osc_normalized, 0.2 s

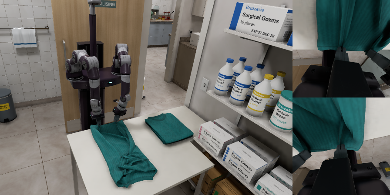R 359 -92 842, -13 15 -98, -14 -98 -13, 2. L 369 42 845, -13 -27 -95, 4 -96 27, 2. Base. Camera 1596 -488 1815, -73 48 -48, 49 86 10

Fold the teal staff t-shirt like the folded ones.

[-0.033, -0.007, 0.018, 0.057, 0.020, 0.073, 1.00, -0.053, -0.003, 0.008, 0.010, 0.020, -0.019, 1.00, 0.000, 0.000, 0.000]
